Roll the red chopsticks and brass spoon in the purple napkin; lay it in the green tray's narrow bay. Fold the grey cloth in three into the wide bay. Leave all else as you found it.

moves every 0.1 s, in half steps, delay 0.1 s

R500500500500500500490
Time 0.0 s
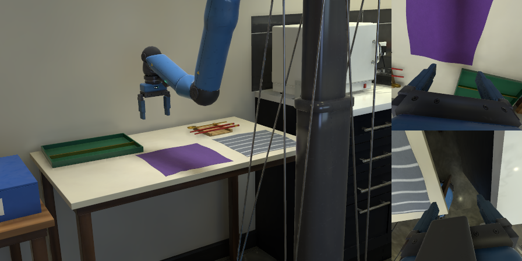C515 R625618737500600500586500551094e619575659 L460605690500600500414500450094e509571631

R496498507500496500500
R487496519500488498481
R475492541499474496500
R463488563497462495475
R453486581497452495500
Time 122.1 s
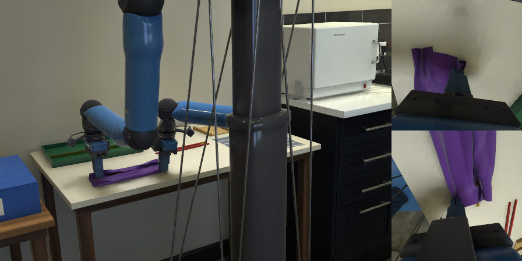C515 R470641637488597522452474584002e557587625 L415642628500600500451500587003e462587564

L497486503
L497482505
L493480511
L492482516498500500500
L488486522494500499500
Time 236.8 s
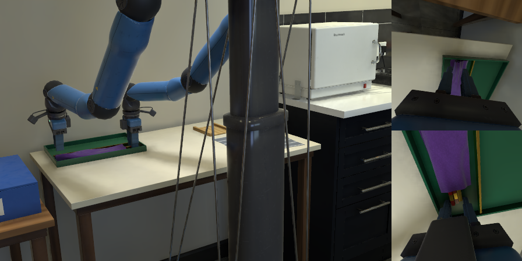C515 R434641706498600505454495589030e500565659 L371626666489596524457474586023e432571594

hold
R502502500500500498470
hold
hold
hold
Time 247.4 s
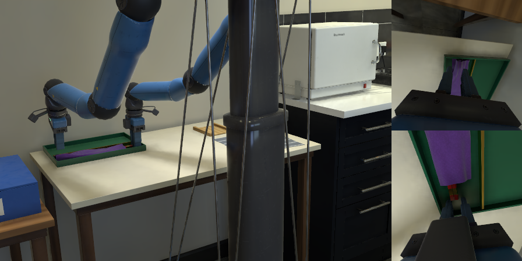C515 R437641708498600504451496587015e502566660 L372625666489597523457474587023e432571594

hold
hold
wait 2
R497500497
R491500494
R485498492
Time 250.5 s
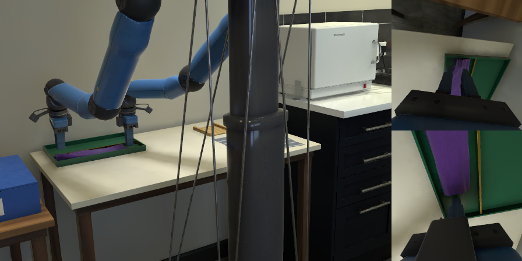C515 R431637705498600504452495587000e499564659 L373625666489597523457475587023e433571594

R524466494 L578492495489500495500
R521474489 L582490494489500495500
R517482492 L567492496491500496500
R510488494 L544496499493500496500
L521498499
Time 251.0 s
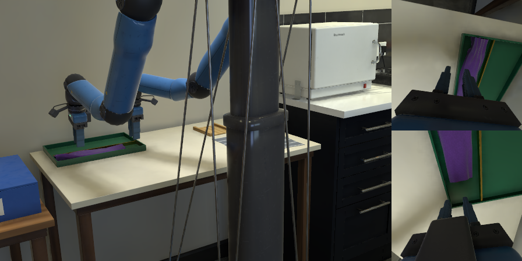C515 R437628703497600505452495587030e505570656 L393623665493599513456485589030e443576592

R500500500
hold
hold
R516496502500498500500 L516500502500498500500
R533496506500496500500 L537500507498496500500
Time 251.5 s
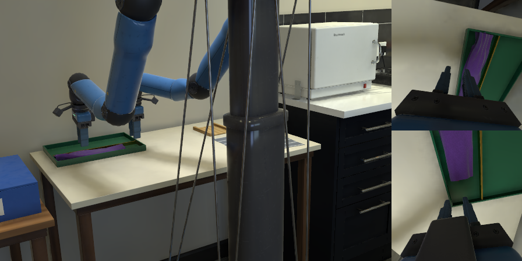C515 R438628703498600504451495587030e506571655 L395623665494599512456486589030e443576592

R559496511500492500500 L568498515499492498500
R582494517498490500500 L592498521497490497500
R598494521499490498500 L610500524495488497500
R606494521499488498500 L622500525495486497500
R610494522499486498500 L624498525497486497500
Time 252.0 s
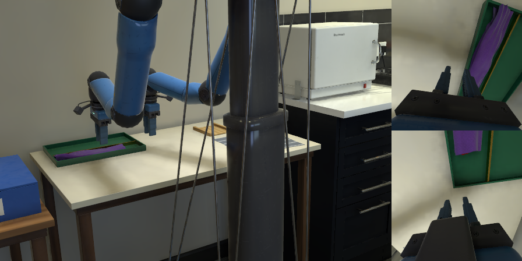C515 R458626707498600503444496583030e521579652 L418623670495600508448490585030e453578593

R608492521499488498500 L623498527497486497500
R608492521499488498500 L624500525495484495500
R608494521499488498500 L624500525495484495500
R608494521499488498500 L623500527495486495500
R608492523499486498500 L621500527495486495500
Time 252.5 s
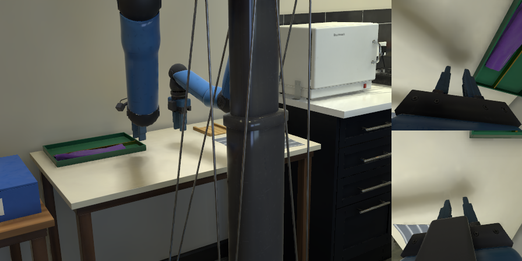C515 R486625713498600502435498576030e533583649 L449623677496600504437495577030e462578596

R600492521499488498500 L613500525497488495500
R588494518499490498500 L600498521497488495500
R564496514499492498500 L573498514497490497500
R541498508 L547498510
R520498503500498498500 L521500505500498498500
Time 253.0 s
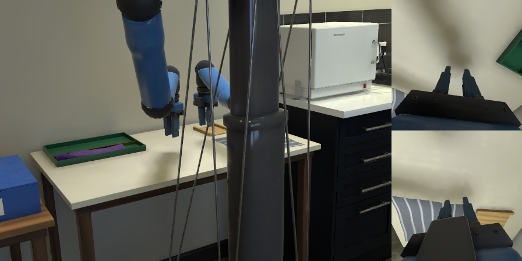C515 R511623718499600500428499569030e541585646 L478623683499600500428499569030e472573604

L504500501
hold
hold
hold
hold
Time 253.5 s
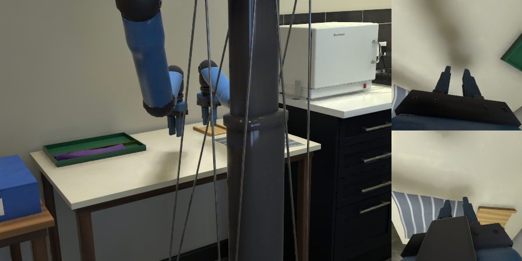C515 R513623718500600500427500568030e542585646 L480623684500600500427500569030e473573605

B499498496
B497491483
B493481466
B490473452
B488468442
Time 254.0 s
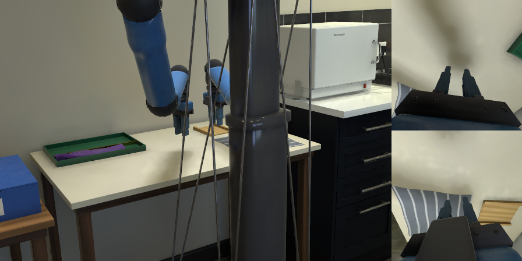C515 R524622720501600501431500572030e549585647 L489623687501600500431500572030e478573609

B487466437
B487467438
B489471446
B492478458
B495487473
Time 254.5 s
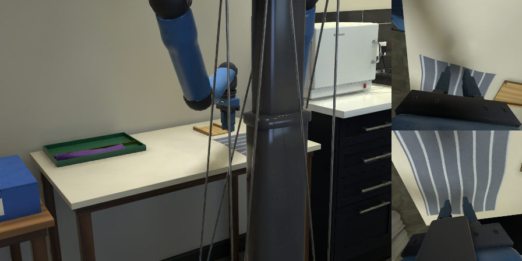C515 R576623722500600500449500586030e583585644 L535623697500600500449500586030e505573623

hold
hold
hold
hold
hold
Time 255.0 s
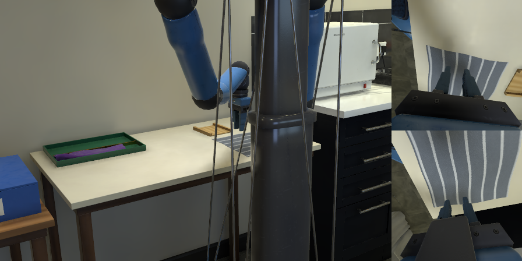C515 R585623720500600500453500588030e589585642 L543623698500600500453500588030e511573625

hold
R502500500
hold
hold
hold
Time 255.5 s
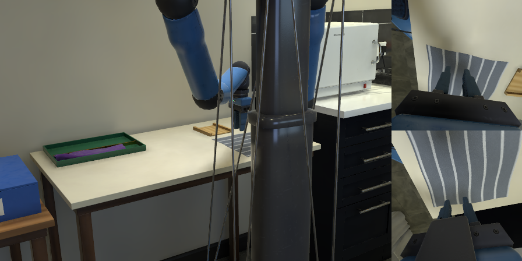C515 R586623720500600500453500588030e589585643 L543623698500600500453500588030e511573625

R504510499 L504510501
R509524498500502500500 L508524500
R513540499 L512540501500502500500
R513552499500502500500 L514552502
R511556499 L510554501500502500500
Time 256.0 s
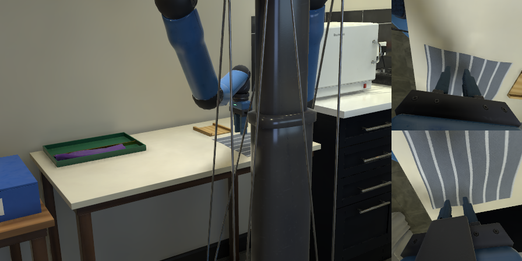C515 R587628720500600500454500589030e590585642 L544628698500600500454500589030e511573625

R509552498500502500500 L506550501
R504538499 L504536501
R500522498 L502522500
R500510500 L500510500
hold
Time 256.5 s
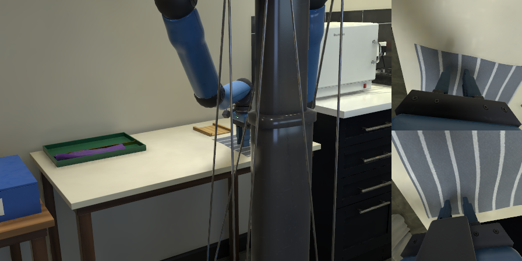C515 R589640720500600500455500589030e590585640 L546640698500600500454500589030e512571627

R500498500
hold
hold
hold
R502504500 L500504500
R502510500 L500510498
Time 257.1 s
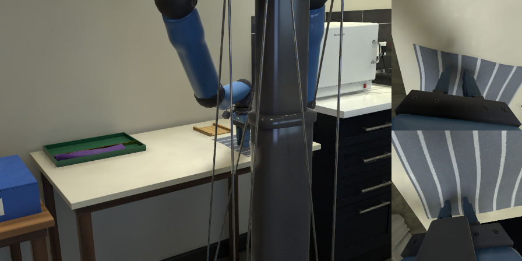C515 R589640720500600500455500589030e590585640 L546640698500600500454500589030e512572626

R504512501 L500512498
R504512501 L500512500
R502508500 L500508500
R502506499500500500490 L500504500500500500490
R500506502500500500490 L500504502500500500490
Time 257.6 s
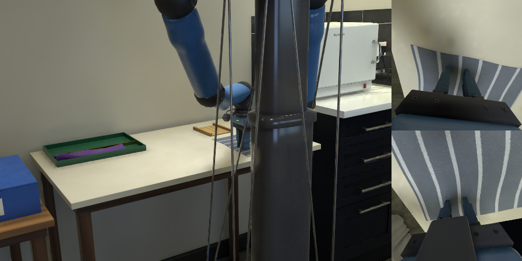C515 R590643720500600500455500589030e590585640 L546643698500600500454500589030e513571627

R499506504500498500490 L497504503500500500490
R499506506 L497504505
R496506507500500500490 L496504507500500500490
R496506507 L494504507500500500490
R496506507500500500492 L494504509500500500490
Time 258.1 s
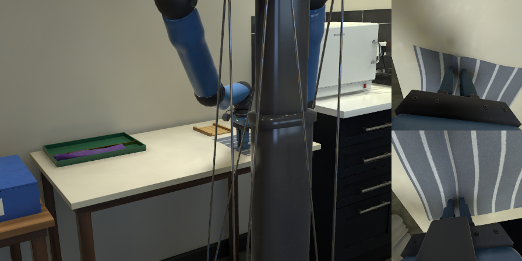C515 R589643721500600501454500589011e590585641 L546643699500600500454500589013e513571628

R496506507500500500495 L496504509500500500495
R496506509 L496504507
R496506507 L496504507
R497506505 L496504507
hold
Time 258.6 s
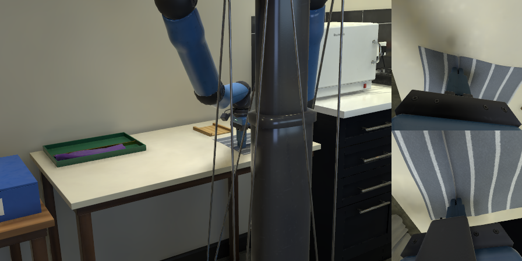C515 R588643723500600500454500589002e590585643 L545643701501600500454500589003e512570629

hold
R500506502
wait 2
R500506500500500500497 L498504500498500501497
hold
L500504500500500500500
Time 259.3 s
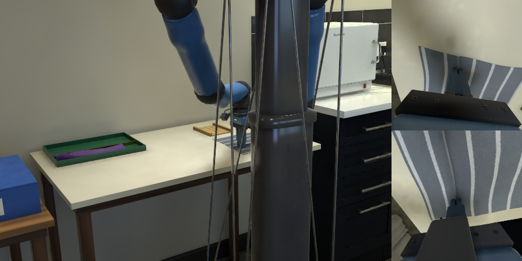C515 R588643723500600500454500589002e590585643 L545643701500600500454500589003e513569630

R500506500500500500504 L500504500500500500504
hold
hold
hold
hold
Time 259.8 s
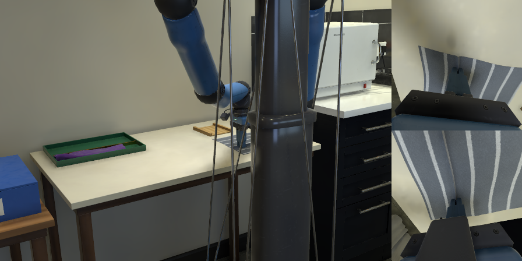C515 R588643723500600501454499589002e590585643 L545643701500600500454500589002e513569630

hold
hold
R500506500500500500490 L498504500500500500490
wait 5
R500498502 L498498501
R499488504501500502500 L497488503503500503500
R498470508505500503500 L497472505507500504500
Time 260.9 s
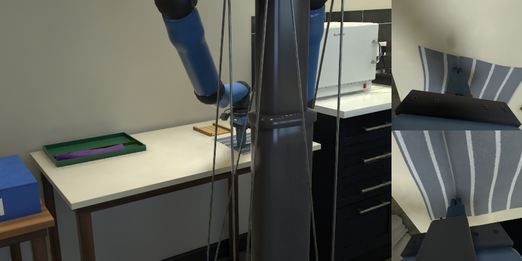C515 R588642723500600501454499589002e590585643 L544642702500600500454500589002e512570629

R498454510509502504500 L494456507509500504500
R495438513513502505500 L491440512513500507500
R491428520516500508500 L487430517516500510500
R487422526518500511500 L486424523518500511500
R486418530520500511500 L484418529520500511500
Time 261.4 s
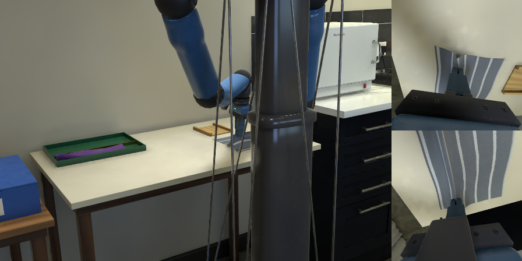C515 R586629727494599511455488589002e590585642 L543629705495599511455488588002e512572626

R488412532522500510500 L484414529521500514500
R486410531524500510500 L484412529521500514500
R486408530524500512500 L483410527522500512500
R483408527522500512500 L481410526522500512500
R474418520518502509500 L470420521520502511500
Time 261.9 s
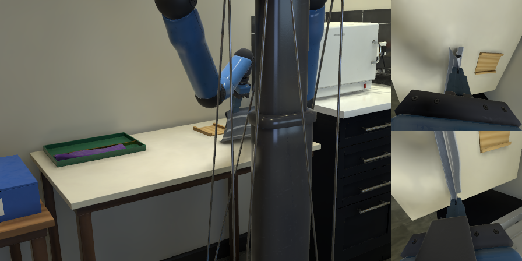C515 R582602735483593532458463583002e591584646 L538602713484593533458464583002e514571626

R459434514515504506500 L456436518515502508500
R441454504511506505500 L437456511509504506500
R427468496506506501500 L420470505505506503500
R418476489502506500500 L413478501504506501500
R415480487502508500500 L410482498501506502500
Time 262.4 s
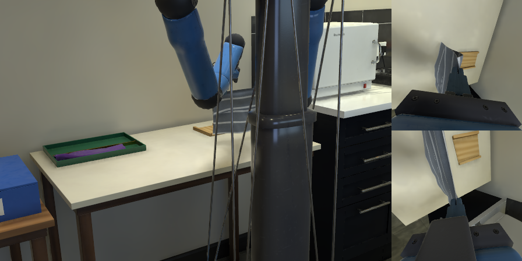C515 R569589737480589542463454580002e587583648 L525589717481588543463453580002e509573626

R415482487502508500500 L410484498500508502500
R415484487502508500500 L410484498500508502500
R415484487502508500500 L410484498501508502500
R413484486500508500500 L410484498502508500500
R413484486500508500500 L410484498502508500500
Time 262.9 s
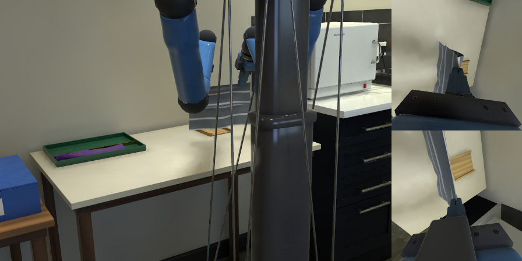C515 R543583733483588545469452582002e577582650 L497584716484588545470452583002e496576623

R413484486502510500500 L409482500501506502500
R415482487502510500500 L409482500500506502500
R415482487502508500500 L410482498500508500500
R415484487500508500500 L410482498502508500500
R413484486500508500500 L410482498501508502500
